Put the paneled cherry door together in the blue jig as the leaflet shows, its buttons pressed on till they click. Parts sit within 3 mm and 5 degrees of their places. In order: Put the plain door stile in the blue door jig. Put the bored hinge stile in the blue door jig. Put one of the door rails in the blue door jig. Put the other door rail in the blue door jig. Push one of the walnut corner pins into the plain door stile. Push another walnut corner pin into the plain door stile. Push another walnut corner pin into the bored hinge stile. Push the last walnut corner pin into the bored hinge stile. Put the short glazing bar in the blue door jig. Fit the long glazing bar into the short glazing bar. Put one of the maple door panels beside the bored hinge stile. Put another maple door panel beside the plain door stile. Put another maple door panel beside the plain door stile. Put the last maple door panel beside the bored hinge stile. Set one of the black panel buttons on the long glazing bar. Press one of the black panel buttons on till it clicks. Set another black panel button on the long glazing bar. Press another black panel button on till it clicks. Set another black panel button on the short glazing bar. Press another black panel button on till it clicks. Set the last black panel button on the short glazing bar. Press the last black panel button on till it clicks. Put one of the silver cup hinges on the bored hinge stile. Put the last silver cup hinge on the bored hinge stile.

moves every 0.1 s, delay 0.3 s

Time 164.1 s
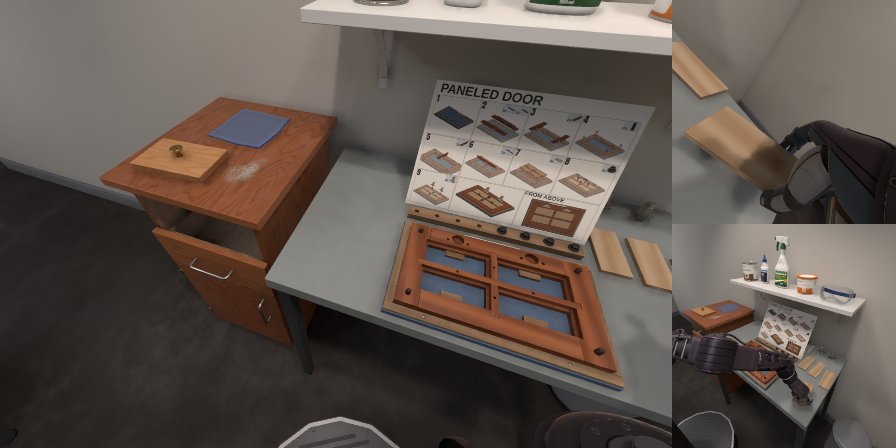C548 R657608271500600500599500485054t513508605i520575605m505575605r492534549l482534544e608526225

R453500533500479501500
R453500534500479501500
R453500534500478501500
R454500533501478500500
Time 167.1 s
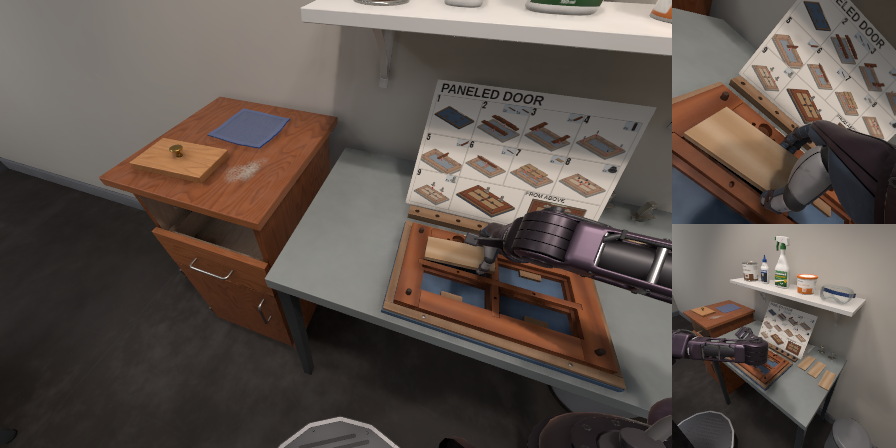C548 R572613331497600500537501593054t513508604i520575605m505575605r492536547l482535543e612552263

hold
hold
Rt500505500i500497500m500497500
Rt499500500i500499500m500499500
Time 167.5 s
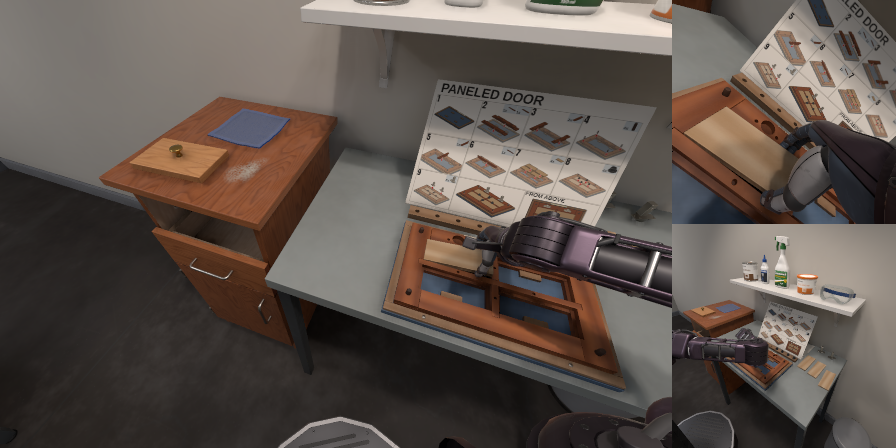C548 R572615331497600500536501593054t512508604i520575605m505575605r492536547l482535543e612552263

Rt500498500i500502500m500502500
Rt500497500i500504500m500504500
Ri500504500
Rt500496500i500501500r500500501l500500501
Ri500499500m500499500r500499504l501498502
Rr500499503l500499504
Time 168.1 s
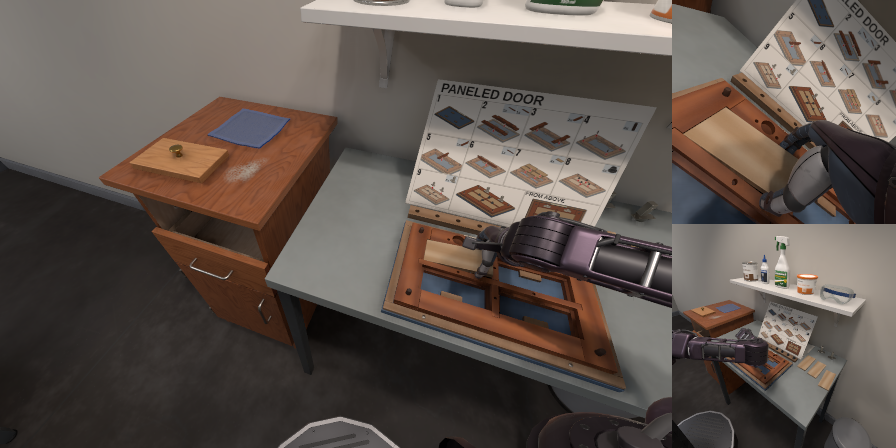C548 R572615331497600500536501593059t512506604i520577605m506577605r492536547l482535543e612552263

R499495500500499500500r500499506l500499503
R499486500500497499500
R498479501500493498500l500500503
R497478501500486498500r500500502
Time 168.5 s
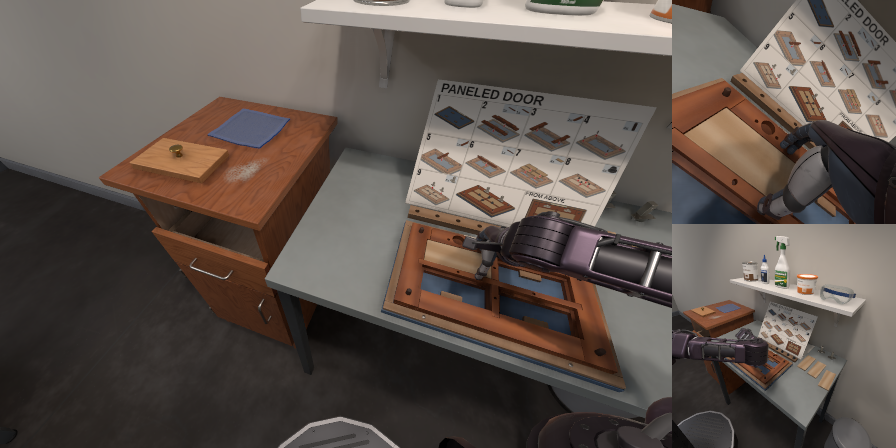C548 R572614331497600500536502593063t512502604i520578605m506578605r492534551l482533546e612552263

R496482501500481499500t500498500i500501500m500501500
R497487501500479499500l500500501
R496490502501479499500l501500501
R496493502501479500500
